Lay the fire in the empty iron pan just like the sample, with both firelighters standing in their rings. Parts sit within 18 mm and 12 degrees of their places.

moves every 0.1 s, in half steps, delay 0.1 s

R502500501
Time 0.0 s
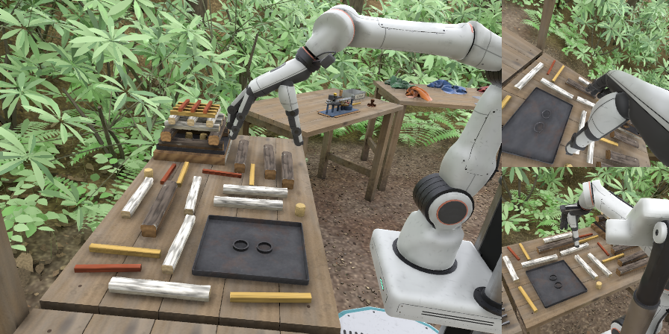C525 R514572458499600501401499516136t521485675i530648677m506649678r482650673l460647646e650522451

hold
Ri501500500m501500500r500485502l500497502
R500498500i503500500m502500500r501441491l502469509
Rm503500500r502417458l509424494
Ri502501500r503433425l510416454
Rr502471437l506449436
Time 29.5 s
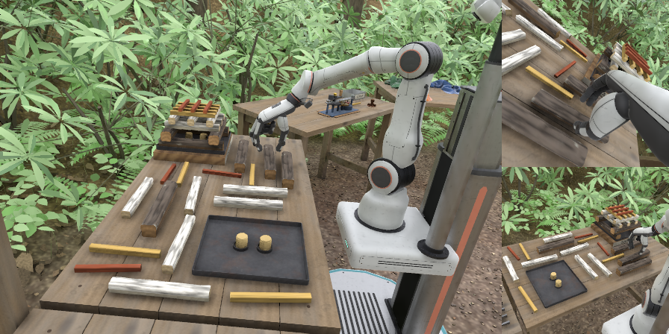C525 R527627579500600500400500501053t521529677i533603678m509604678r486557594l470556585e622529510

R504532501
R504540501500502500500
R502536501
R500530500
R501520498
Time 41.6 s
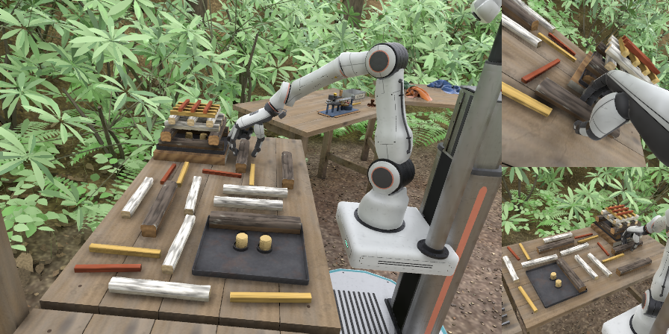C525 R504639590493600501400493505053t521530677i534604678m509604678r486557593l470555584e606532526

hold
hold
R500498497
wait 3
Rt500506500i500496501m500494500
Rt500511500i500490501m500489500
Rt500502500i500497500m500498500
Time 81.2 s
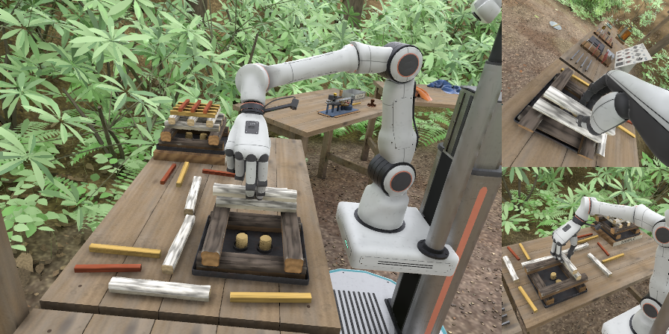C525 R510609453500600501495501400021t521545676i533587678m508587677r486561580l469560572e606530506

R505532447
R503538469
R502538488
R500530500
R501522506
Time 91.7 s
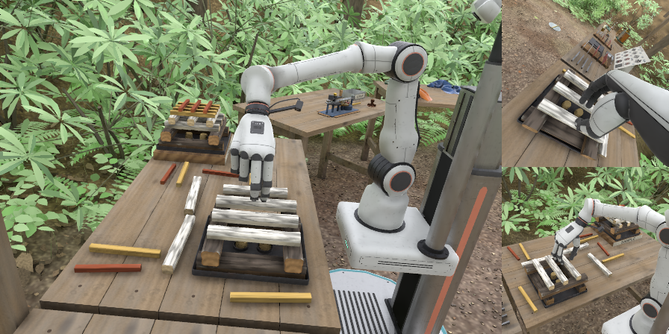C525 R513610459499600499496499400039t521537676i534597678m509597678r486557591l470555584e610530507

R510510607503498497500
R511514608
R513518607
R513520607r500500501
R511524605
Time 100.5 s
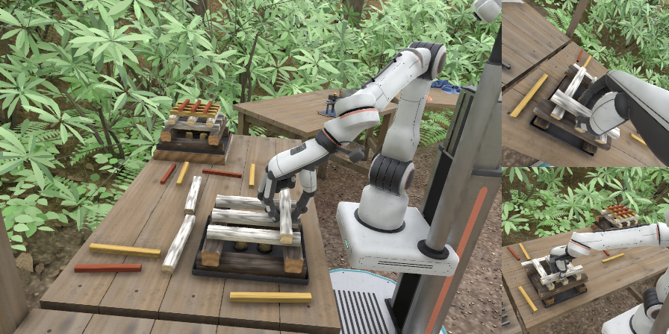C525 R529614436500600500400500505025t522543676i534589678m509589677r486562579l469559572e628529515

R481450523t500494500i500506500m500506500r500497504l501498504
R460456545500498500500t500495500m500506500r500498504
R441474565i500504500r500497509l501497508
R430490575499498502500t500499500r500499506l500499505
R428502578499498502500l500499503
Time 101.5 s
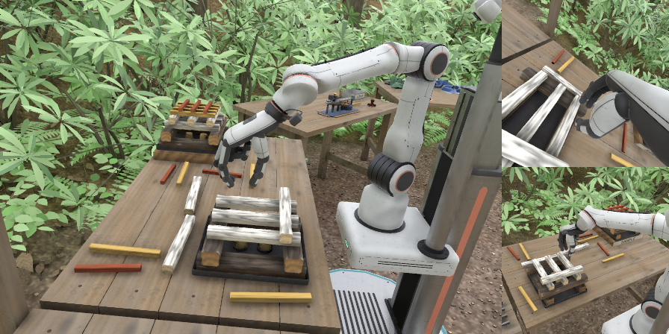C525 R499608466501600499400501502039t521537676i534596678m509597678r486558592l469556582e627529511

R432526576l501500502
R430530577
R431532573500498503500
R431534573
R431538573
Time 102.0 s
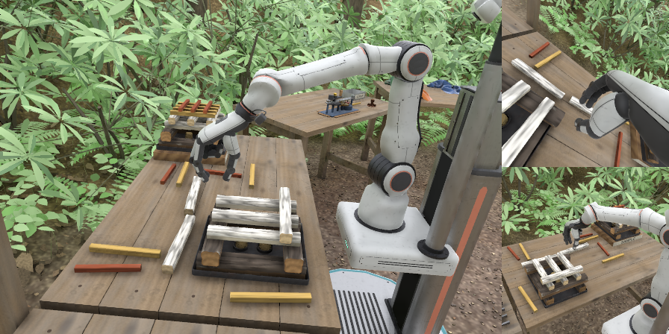C525 R480615486501600499400501500039t521536676i534596678m509597678r486557594l470556585e614529507

R436542571502500504500
R441546565
R450544554500498503500
R466540537
R482534522
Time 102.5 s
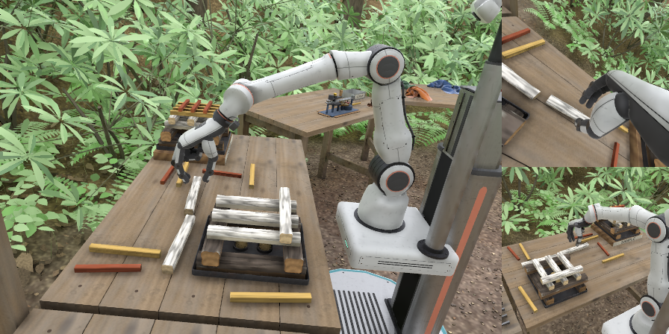C525 R463627503501600499400501498039t521536676i534596678m509597678r486557594l470556585e596533509

R495520509
R500506503
hold
hold
hold
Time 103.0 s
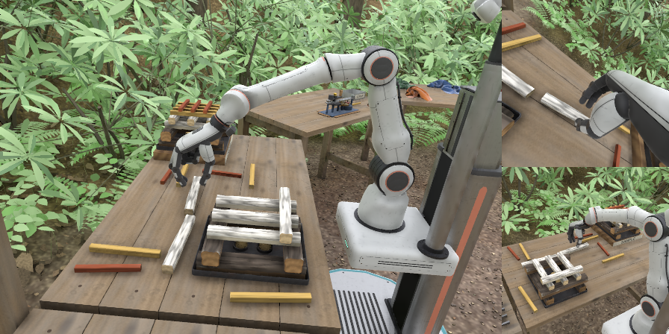C525 R462631505500600499400500498039t521536676i534596678m509597678r486557594l470556585e593534509

hold
R504498498
hold
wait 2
R503516500
R503534500500498500500
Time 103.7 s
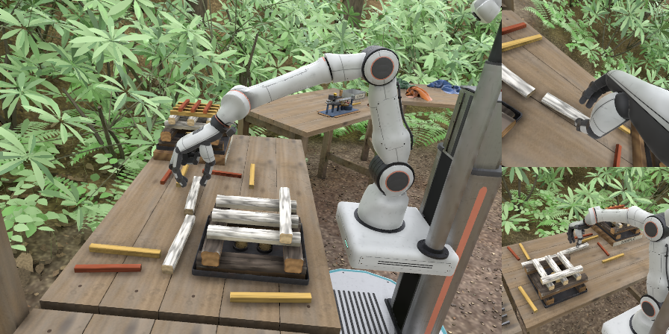C525 R462631505500600500400500498039t521536676i534596678m509597678r486557594l470556585e593534509

R501540498
R502534501
R502526501
R502518501
R502508501
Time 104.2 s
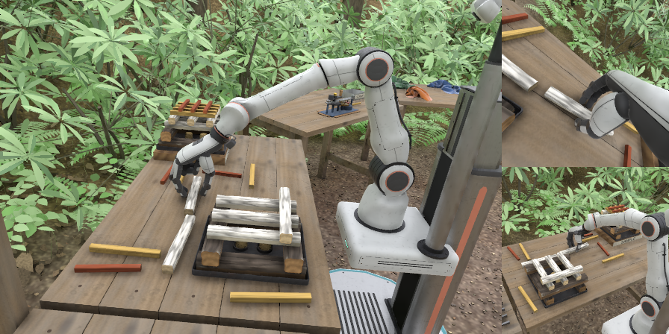C525 R462640504500600500400500497039t521536676i534596678m509597678r486557594l470556585e590535509

hold
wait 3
R503498500t500504500i500495500m500495500
Rt500510500i500489500m500490500
Rt500502500i500499500m500499500l500500499
Rt501509498i499497499m500497499r500500497l500500497
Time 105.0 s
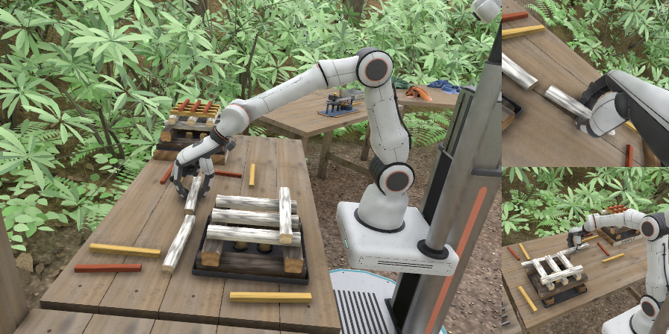C525 R462641504500600500400500497029t522541676i534591678m509591678r486557594l470556585e589535509

Rt501516495i499493497m500493497r500500496l500500496
Rt502521494i499489497m500489496r500500496l501501496
Ri499490497r500500496l501501496
Rr500500496l501501497
R502488501t501517495r500501496l500501497
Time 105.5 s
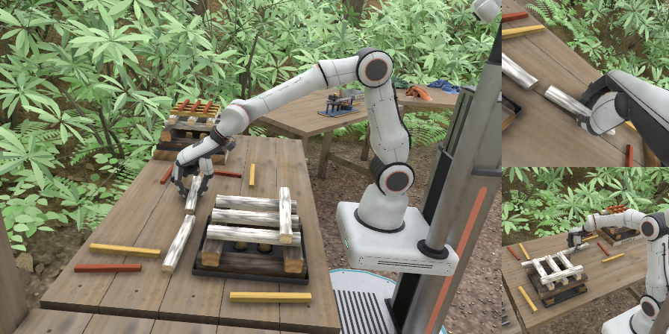C525 R462641504500600500400500497021t522547675i534589677m509589677r486557589l470556580e589535509

R502468501r500501496l500501497
R503444497i498491498r500501496l500501497
R506424492
R518418478r499501497l500501497
R532418462501502498500
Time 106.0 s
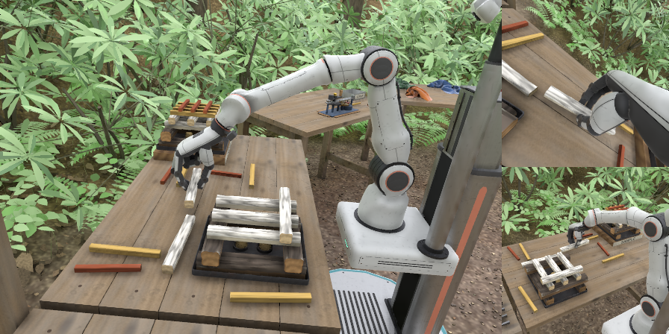C525 R462631504500600500400500498021t522547675i533589678m509589677r486558582l470558575e594534509

R543428445
R551438433500502500500r500502499
R557452428500502500500
R561460423500502497500
R562470422500502497500
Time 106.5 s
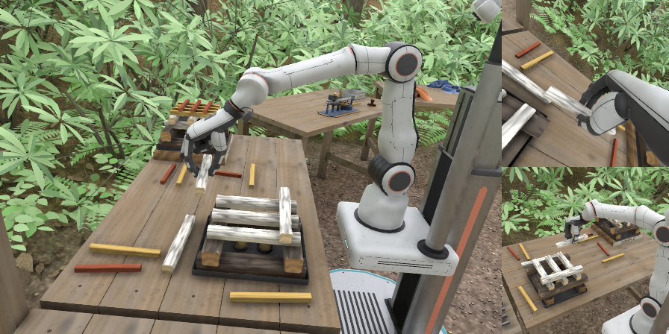C525 R474613489499600500400499500021t522547675i533589678m509589677r486560580l469559573e608530507

R562476419500502497500
R564482420500502497500
R566486417500502497500
R566488417498502499500
R565492416498502499500
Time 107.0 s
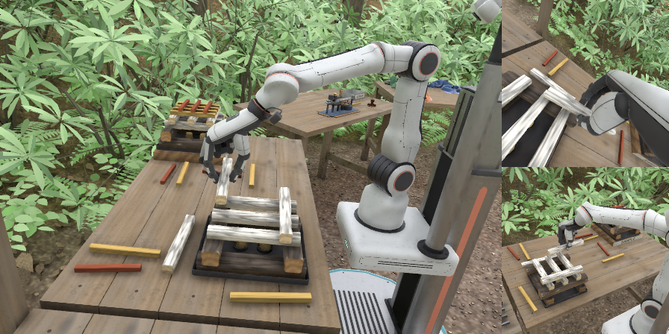C525 R489607470499600501400499502021t522547675i533589678m509589677r486560580l469559572e620529508

R562498419500502497500
R559502426500502497500
R551508436
R542512446498502499500
R529520462
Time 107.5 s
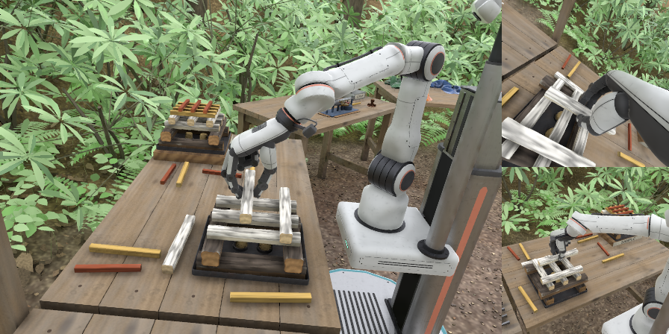C525 R505606448499600501400499505021t522547675i533589678m509589677r486560580l469559572e624529510

R515528482
R505528497
R502522501
R500510503498500499500
R500504503
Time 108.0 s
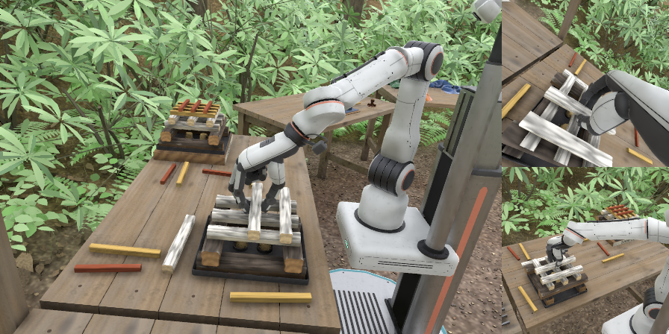C525 R511613441499600501400499506021t522547675i533589678m509589677r486560580l469559572e622529509

hold
hold
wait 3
R499500504
hold
hold
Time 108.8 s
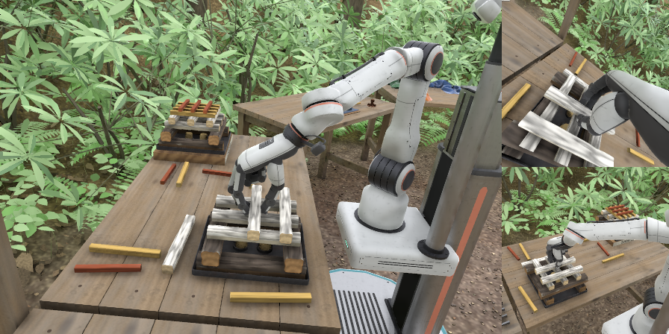C525 R510614441500600500400500506021t522547675i533589678m509589677r486560580l469559572e622529509

hold
R502502501t501509498i500495499m500496499
Rt500501500i500499500m500499500
Rt500499500i500501500m500501500
R500496503t500499500i500502500m500502500
R500480503t500499500i500502500m500503500
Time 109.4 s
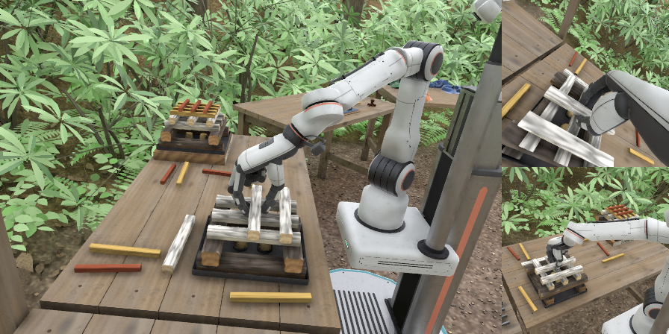C525 R510614441500600500400500506023t522545676i533589678m509590677r486560580l469559572e622529508

R496460502t500498500i500503500m500503500
R475450502t500494500i500505500m500504500r500500504l500499502
R449452502m500504500r500498505l501497508
R423470501500502500500t500495501i500503500m500503501r500496506l500499506
R407488503r500498507l500499503
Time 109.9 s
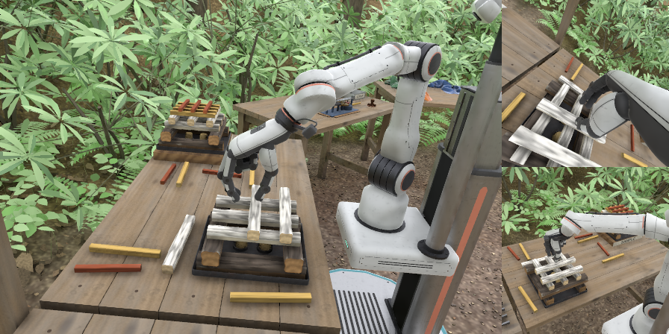C525 R505605442500600500400500506035t521539676i533595678m509595677r486559583l469557576e620529507

R399508502500502500500r500500506l500500502
R401518503499504502500r500501505l501500502
R407530503r500500503l501500502
R411540504r500500503l500500502
R421554502500502503500l500500502
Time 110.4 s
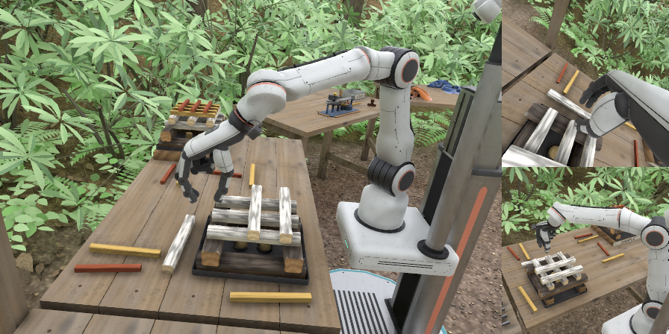C525 R477608442501600500400501508039t521537677i533596678m509597678r486557592l469557581e600532496

R431566502l500500502
R451572503499502504500
R471570504l501499501
R489558501l501499501
R500544500
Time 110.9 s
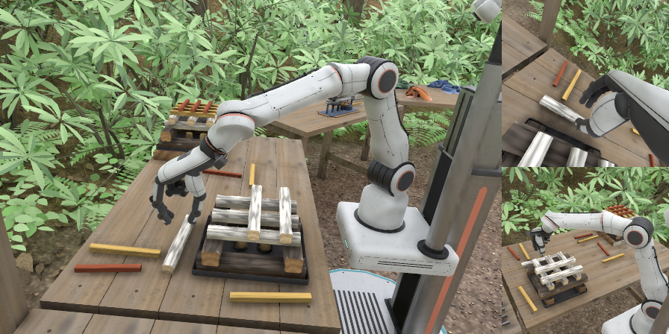C525 R462626442501600501400501509038t521537677i533596678m509597678r486557594l470556584e586539490

R504522501
hold
hold
R502498501
R502502501
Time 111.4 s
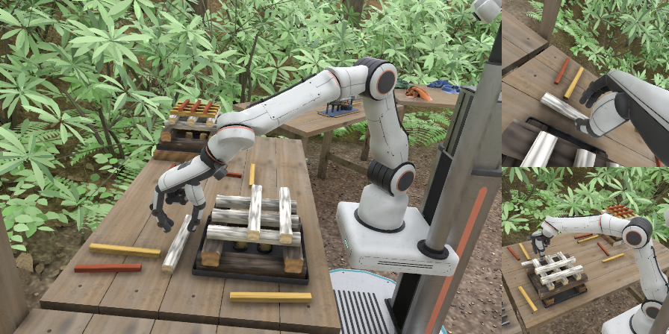C525 R462631442500600500400500509038t521537677i533596678m509597678r486557594l470556584e585540489

R502516501
R502532501
R502540501
R502534501
R503524503
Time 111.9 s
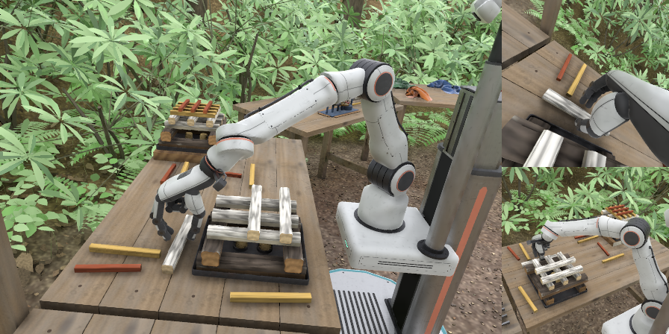C525 R462637442500600500400500509038t521537677i533596678m509597678r486557594l470556584e583541488

R503518503
R502508501
hold
hold
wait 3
R502496501
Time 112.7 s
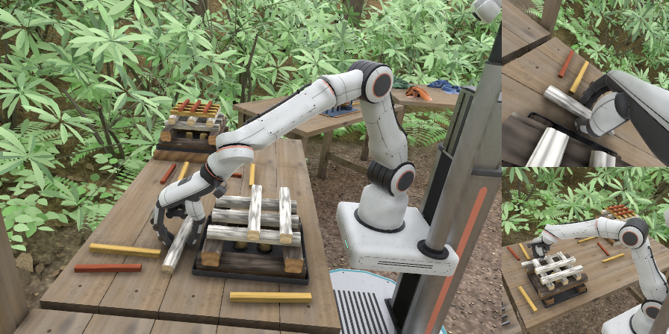C525 R462641442500600500400500509038t521537677i533596678m509597678r486557594l470556584e582541488

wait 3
Rt500505500i500495500m500494500
Ri500490500m500489500
Rt500505500i500494500m500495500
Rt500504500i500495500m500495500
Rt500504500m500499500
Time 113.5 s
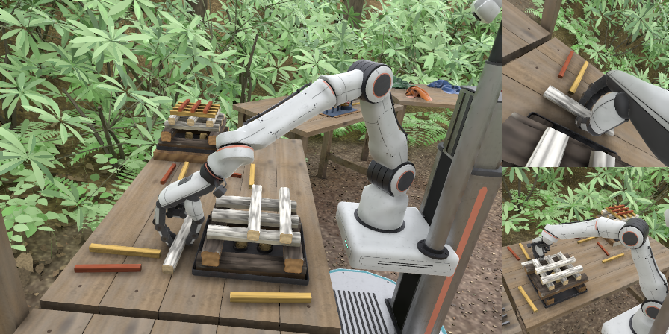C525 R462641442500600500400500509025t521542677i533589678m509589678r486557594l470556584e582541488

Rt500501500i500499500
Rt501508498i499497499m499496498r500500498l500500499
Rt501516495i499493497m499492496r500500496l501500496
R502486501t501519494i499491497m499491496r500500496
R502466501r500500496l501501496
R504442501t502520494i498489497m500489496r500500496l501501496
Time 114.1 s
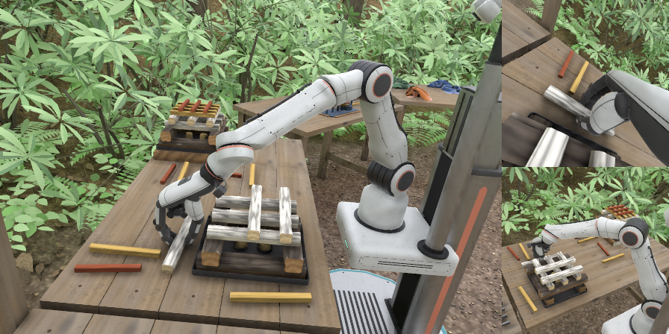C525 R462641442500600500400500509021t522545676i534587678m509587678r486557591l470556581e582541488

R510424501t502520494r500500496
R522410502t502521494r499501496l500501497
R536406504t502520494r499501496l500501497
R554410504498498499500
R570420504500496497500t501518494i499491497m499491496r500501496l500501497
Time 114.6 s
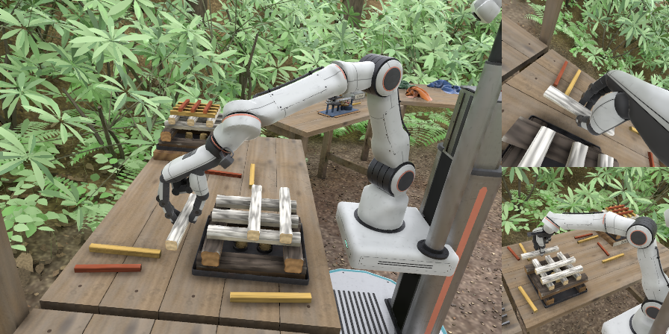C525 R466621442499600500400499509021t522545676i533587678m509587678r486558584l470558576e590537491

R579434506501496498500t501517495m499491497
R581454505r500502498l500501498
R579476506500498497500r499502499l500501499
R566502505500498497500r499502499
R546522504
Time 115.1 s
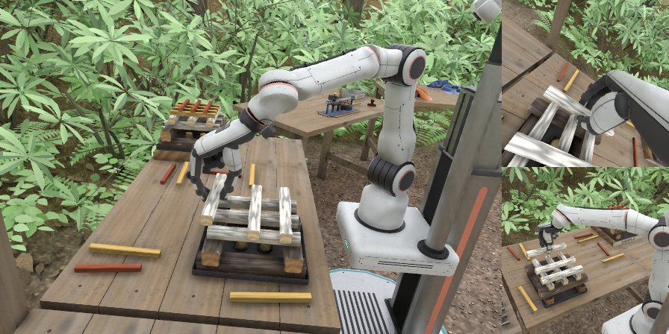C525 R486606443499600500400499507021t521545676i533587678m509587678r486559580l469559572e607530500

R522532502
R506530502t501516496i499492498m500492497r500501499
R500522503501498498500
R502512501
Rt501515496i499493498
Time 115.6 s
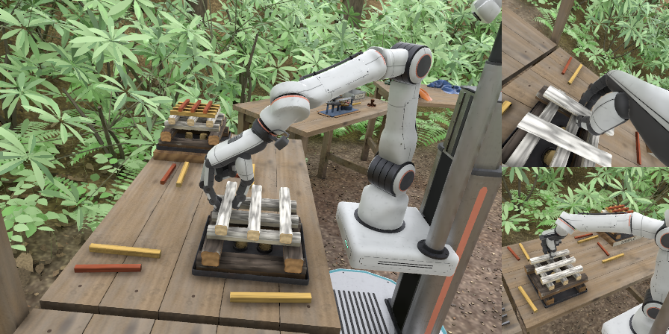C525 R492612443500600500400500506021t521544676i534587678m509587678r486561580l469560572e611530501

Rt501514496m499493497
Rt501513496i499494498
Rt501512497m499494497
R500498503t500506499i499497499m500497499
R500502503t500501500i500500501m501500500
Rt500499500i500501500m500501500
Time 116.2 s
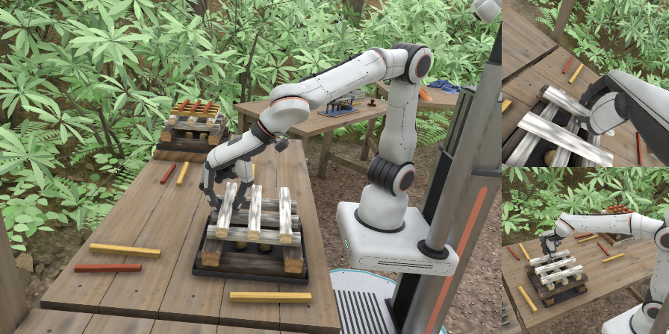C525 R492613443500600500400500506022t521544677i533587678m509587678r486561579l469560572e611530501

R503498503i500502500m500502500
R503486503t500499500i500502500m500502500
R502466501t500498500i500503500m500503500
R497452510t500496500i500505500m500505500r500498505l501498504
R490446528t500497500l500498504
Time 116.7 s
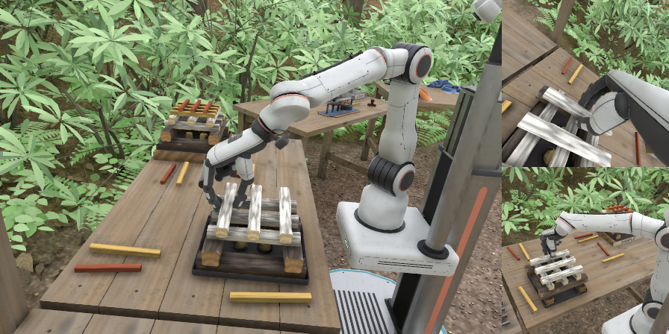C525 R492611443500600500400500506027t521541677i534590678m509590678r486561579l469560572e611530501

R481456551t500499500r500496506l501497508
R470476577r500498507l500499505
R463496591499498502500r500499506l500500504
R460508595r500501505l501500502
R459512596r500500503l501500502
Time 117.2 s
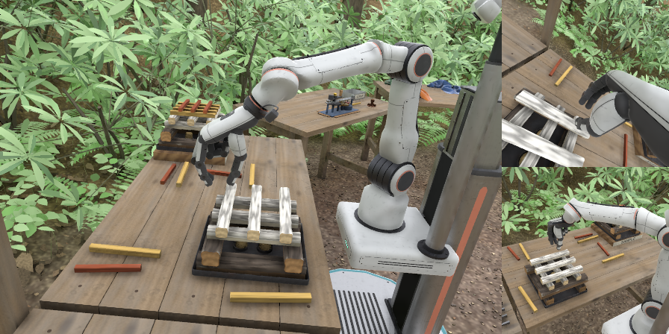C525 R486602456500600500400500505034t521539677i534594678m509594678r486557589l469556580e612529504

R462514593500498503500r500500503l501500502
R463516591l500500502
R462518593l500499502
R462520593
R463522591500500503500l501499501
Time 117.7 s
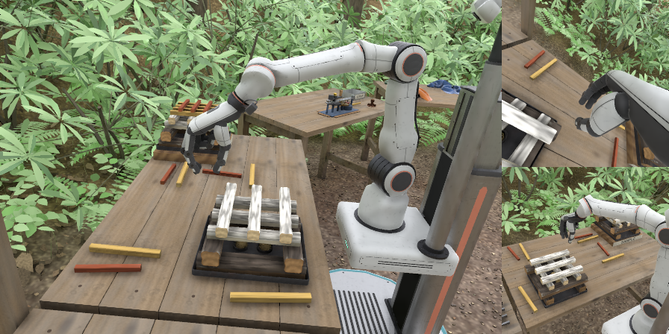C525 R474607483499600500400499503034t521539677i534594678m509594678r486557594l469556584e608530506

R463522591500498503500
R463524591
R463526589
R463528589502500504500
R464530590
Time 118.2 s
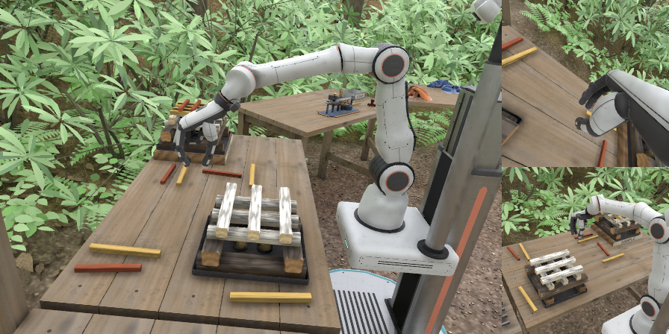C525 R463614508499600499400499502034t521539677i534594678m509594678r486557594l470555585e599532510

R464530590500498503500
R464532587
R464536587
R468538582502500504500
R471540572
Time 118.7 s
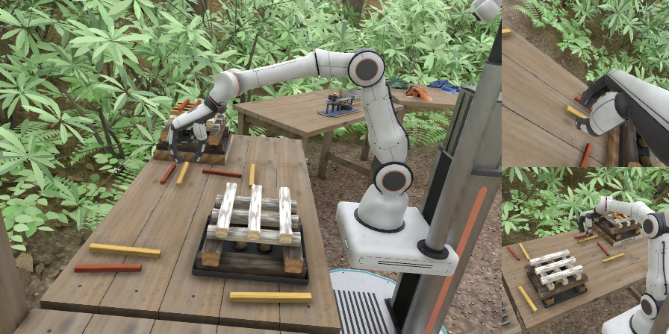C525 R454622529498600499400498500034t521539677i534594678m509594678r486557594l470555585e586537517

R478538555
R486534535
R495522519
R499508504
hold
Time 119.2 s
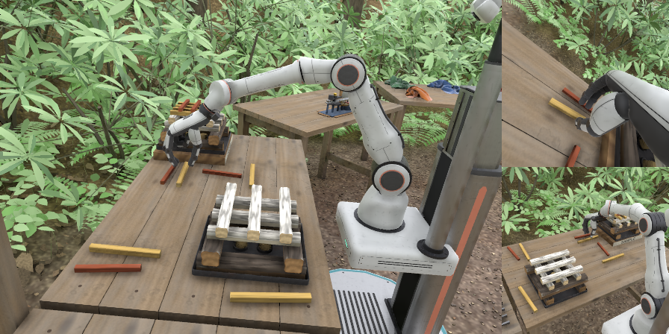C525 R447633545497600500400497500034t521539677i534594678m509594678r486557594l470555585e578542522

hold
R503498500
hold
R503498497
hold
R501500498500498500500
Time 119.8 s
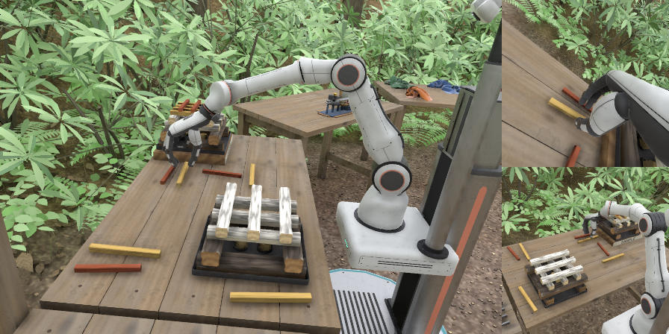C525 R447633545496600500400496500034t521539677i534594678m509594678r486557594l470555585e578542522

hold
hold
R503514500t500503500i500497500m500497500
R503530500t501506499i500496499m500497499r500500499l500500499
R503538500t500503500i500497500r500500499l500501500
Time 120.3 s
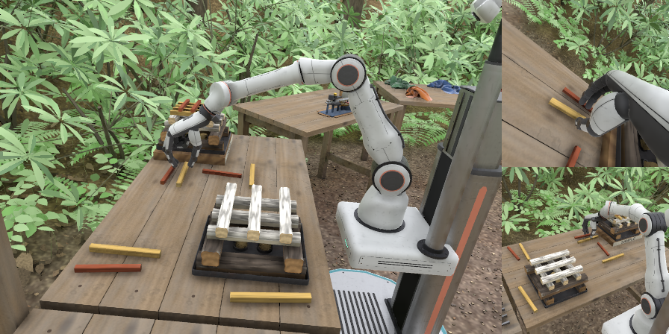C525 R447633545496600500400496499033t521539677i534594678m509594678r486557594l470555585e577542522

R502532501m500499500r500501500l501500500
R502524501r500500501l500500501
R503516500
R503508500
hold
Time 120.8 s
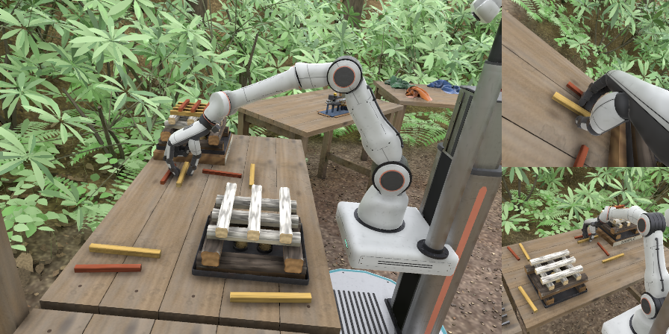C525 R447642545497600500400497499027t521542677i534590678m509591678r486557594l470555585e575544523

hold
Rt500506500i500494500m500495500
hold
Rt500506500i500493500m500495500
Rt500503499i500498499m500499499r500500499
Rt500508498i500496499m500497499r500500498l501500498
